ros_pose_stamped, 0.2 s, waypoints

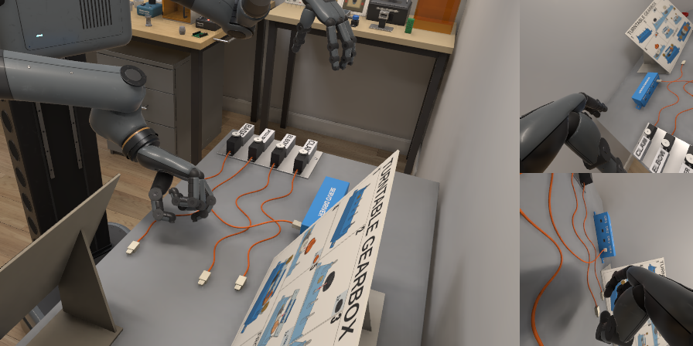R 573 -65 56, 55 -36 -76, 68 72 15, 12, tips 17 26 108, 26 66 110, 6 44 75, -13 40 67. L 492 354 245, 0 0 -100, -100 0 0, 96, tips 17 13 122, 29 -106 123, 6 -107 125, -18 -107 121. Base. Camera 1064 -431 564, -56 62 -55, 71 70 8
right_pose: {position: {x: 0.5729, y: -0.0646, z: 0.0556}, orientation: {x: 0.372, y: 0.861, z: -0.060, w: 0.343}}
right_gripper: {position: 0.0121}
right_thumb: {thumb_x: 0.0170, thumb_y: 0.0264, thumb_z: 0.1076}
right_index: {index_x: 0.0257, index_y: 0.0662, index_z: 0.1095}
right_middle: {middle_x: 0.0056, middle_y: 0.0439, middle_z: 0.0748}
right_ring: {ring_x: -0.0131, ring_y: 0.0401, ring_z: 0.0665}
left_pose: {position: {x: 0.4920, y: 0.3540, z: 0.2451}, orientation: {x: 0.707, y: -0.707, z: 0.000, w: 0.000}}
left_gripper: {position: 0.0960}
left_thumb: {thumb_x: 0.0169, thumb_y: 0.0127, thumb_z: 0.1219}
left_index: {index_x: 0.0291, index_y: -0.1060, index_z: 0.1235}
left_middle: {middle_x: 0.0056, middle_y: -0.1069, middle_z: 0.1246}
left_ring: {ring_x: -0.0180, ring_y: -0.1070, ring_z: 0.1210}
base: {forward: 0.0000, left: 0.0000, turn_left: 0.000}

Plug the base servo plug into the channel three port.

right_pose: {position: {x: 0.5556, y: -0.0913, z: 0.0532}, orientation: {x: 0.442, y: 0.827, z: -0.088, w: 0.336}}
right_thumb: {thumb_x: 0.0170, thumb_y: 0.0258, thumb_z: 0.1076}
right_index: {index_x: 0.0261, index_y: 0.0656, index_z: 0.1095}
right_middle: {middle_x: 0.0056, middle_y: 0.0441, middle_z: 0.0741}
right_ring: {ring_x: -0.0134, ring_y: 0.0409, ring_z: 0.0658}
left_pose: {position: {x: 0.4920, y: 0.3543, z: 0.2446}, orientation: {x: 0.707, y: -0.707, z: 0.000, w: 0.000}}
base: {forward: 0.0002, left: 0.0000, turn_left: 0.000}
